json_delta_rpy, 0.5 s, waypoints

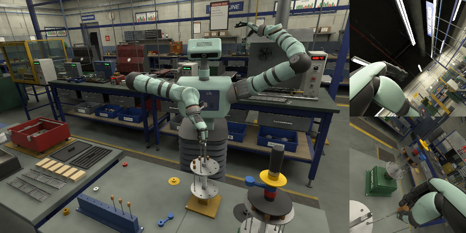R 486 17 390, 6 -1 -100, 87 49 5, 7, tips 12 30 104, 20 48 105, 5 50 105. L -152 209 791, -39 -78 -50, 25 43 -87, 81, tips 13 10 103, 18 -89 104, 3 -90 105. Base. Camera 1212 62 812, -90 -19 -39, -19 98 -4

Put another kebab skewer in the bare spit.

{"right": {"position": {"x": -0.1, "y": 1.7, "z": -87.6}, "grip": 0.00, "thumb": {"thumb_x": 0.5, "thumb_y": 3.3, "thumb_z": -1.0}, "index": {"index_x": -0.1, "index_y": -1.8, "index_z": -0.6}, "middle": {"middle_x": 0.0, "middle_y": -1.2, "middle_z": -0.5}}, "left": {"position": {"x": -0.1, "y": 0.0, "z": 0.0}, "thumb": {"thumb_x": -0.1, "thumb_y": 0.0, "thumb_z": 0.0}, "index": {"index_x": 0.1, "index_y": 0.0, "index_z": 0.0}}}
